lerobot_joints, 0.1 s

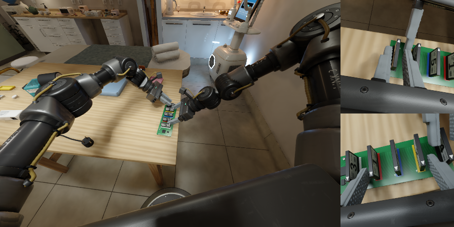R joints -65 146 34 124 2 -10 -84, 494 -107 882, 29 67 -68, 92 -39 0, 92. L joints 86 1 -84 52 -65 36 -144, 571 -107 903, -29 -70 -65, -92 39 0, 18. Torso joints 642. Base. Camera 125 -16 1334, 64 -14 -76, -21 -98 0
{"right_j1.pos": -64.5, "right_j2.pos": 145.8, "right_j3.pos": 34.1, "right_j4.pos": 124.5, "right_j5.pos": 1.6, "right_j6.pos": -10.4, "right_j7.pos": -84.3, "right_grip.pos": 83, "left_j1.pos": 85.7, "left_j2.pos": 0.8, "left_j3.pos": -84.1, "left_j4.pos": 52.4, "left_j5.pos": -64.9, "left_j6.pos": 35.8, "left_j7.pos": -144.0, "left_grip.pos": 16, "t1.pos": 641.9, "forward.pos": 0.0, "left.pos": 0.0, "turn_left.pos": 0.0}

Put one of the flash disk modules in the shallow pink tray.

{"right_j1.pos": -66.2, "right_j2.pos": 146.4, "right_j3.pos": 33.8, "right_j4.pos": 123.3, "right_j5.pos": 1.7, "right_j6.pos": -10.4, "right_j7.pos": -85.0, "right_grip.pos": 83, "left_j1.pos": 85.3, "left_j2.pos": -0.2, "left_j3.pos": -85.0, "left_j4.pos": 50.8, "left_j5.pos": -64.2, "left_j6.pos": 36.3, "left_j7.pos": -144.4, "left_grip.pos": 16, "t1.pos": 641.1, "forward.pos": 0.0, "left.pos": 0.0, "turn_left.pos": 0.0}
